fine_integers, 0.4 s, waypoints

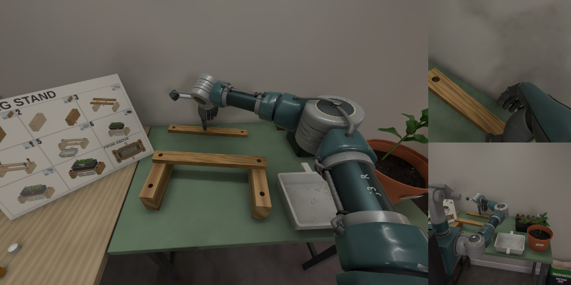R 710 3 58, 1 -1 -100, 100 -8 1, 54, tips 15 12 124, 21 81 125, 4 81 125, -13 82 122, -27 84 109. Base. Head -3 43. Camera 137 -6 476, 73 -4 -68, -5 -100 0
70982,262,5806,23004,21271,-10,5402,1486,1229,12430,2081,8124,12532,358,8138,12500,-1279,8168,12174,-2716,8378,10879,0,0,0,-503,7494

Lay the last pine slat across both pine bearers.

71172,190,1715,22921,21380,-9,5388,1496,1206,12429,2075,8054,12534,362,8069,12499,-1276,8136,12177,-2712,8341,10878,-19,-22,2,-480,7495
